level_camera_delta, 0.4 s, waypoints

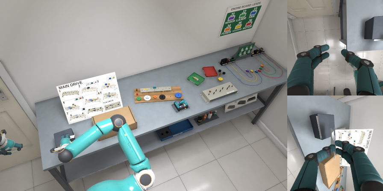R -444 1138 630, -30 62 72, -23 -78 58, 0, tips 0 -7 144, 12 7 146, -12 5 146. L -725 1128 554, -9 97 21, 96 3 29, 30, tips 0 24 145, 12 -23 146, -12 -23 147. Base. Camera 1345, 1 76 65, 100 -1 0

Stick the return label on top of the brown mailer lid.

R623498576500501500500t500506497i500495498m500495498 L500500501500500500499t500499500i500499500m500500500 B500500500
